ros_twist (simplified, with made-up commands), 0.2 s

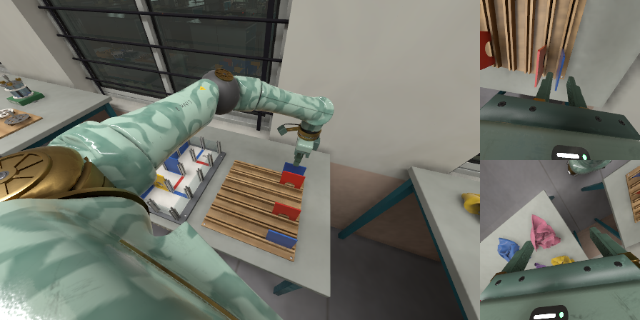R 404 -412 461, 0 0 -100, 0 100 0, 110. L 595 160 128, -1 1 -100, 94 34 0, 28. Base. Head 41 48. Camera 131 51 592, 51 44 -74, 65 -76 0

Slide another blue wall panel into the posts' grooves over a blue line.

right_twist: {linear: {x: 0.000, y: 0.000, z: 0.000}, angular: {x: 0.00, y: 0.00, z: 0.00}}
right_gripper: {position: 0.110}
left_twist: {linear: {x: 0.001, y: -0.004, z: 0.000}, angular: {x: 0.00, y: 0.00, z: 0.00}}
left_gripper: {position: 0.028}
cmd_vel: {linear: {x: 0.000, y: 0.000}, angular: {z: 0.00}}
head: {pan: 0.00, tilt: 0.00}
